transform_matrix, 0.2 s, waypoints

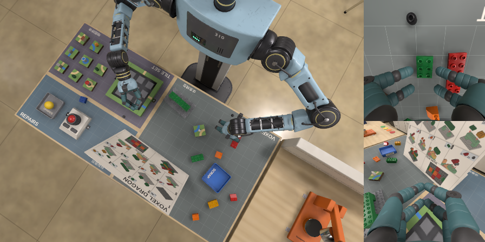R 453 -172 166, 55 59 -59, 73 -68 0, 0, tips 19 -6 130, 19 7 130, -19 6 130, -19 -7 130. L 305 274 14, 0 0 -100, 1 100 0, 34, tips 19 25 110, 19 -25 110, -19 -25 110, -19 25 109. Base. Camera 519 135 1115, -13 -9 -99, -52 85 -1
right matrix: 0.403 0.729 0.553 0.453 0.430 -0.685 0.589 -0.172 0.808 0.000 -0.589 0.166; gripper: 0.000; thumb: 0.019 -0.006 0.130; index: 0.019 0.007 0.130; middle: -0.019 0.006 0.130; ring: -0.019 -0.007 0.130
left matrix: -1.000 0.014 0.000 0.305 0.014 1.000 -0.005 0.274 0.000 -0.005 -1.000 0.014; gripper: 0.034; thumb: 0.019 0.025 0.110; index: 0.019 -0.025 0.110; middle: -0.019 -0.025 0.110; ring: -0.019 0.025 0.109
base: 0.000 0.000 0.000

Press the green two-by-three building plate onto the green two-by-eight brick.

right matrix: 0.403 0.729 0.553 0.453 0.430 -0.685 0.588 -0.172 0.808 0.000 -0.590 0.166; thumb: 0.019 -0.004 0.130; index: 0.019 0.002 0.129; middle: -0.019 0.003 0.129; ring: -0.019 -0.004 0.129
left matrix: -1.000 0.009 -0.001 0.304 0.009 1.000 -0.005 0.274 0.001 -0.005 -1.000 0.001; thumb: 0.019 0.026 0.109; index: 0.019 -0.026 0.110; ring: -0.019 0.026 0.109
